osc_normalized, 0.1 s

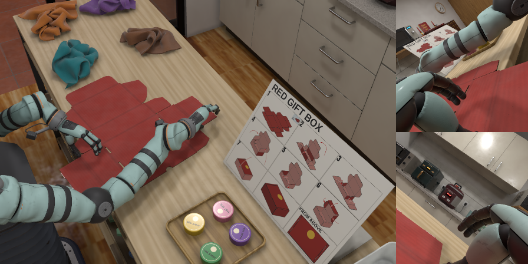R 735 -66 882, 58 28 -77, 78 9 62, 52, tips 13 7 104, 18 72 105, 4 72 105. L 351 -4 874, 15 -39 -91, -70 60 -38, 55, tips 14 -4 104, 18 -72 105, 4 -72 105. Base. Camera 209 -910 1897, 34 59 -74, 87 -50 0

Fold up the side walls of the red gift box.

[0.006, 0.057, -0.002, 0.000, 0.000, 0.000, -0.33, 0.000, 0.000, 0.000, 0.000, 0.000, 0.000, 0.000, 0.000, 0.000, -0.011, -0.049, -0.002, 0.005, 0.001, -0.008, -0.37, 0.000, 0.000, 0.000, 0.000, 0.000, 0.000, 0.000, 0.000, 0.000, 0.000, 0.000, 0.000]
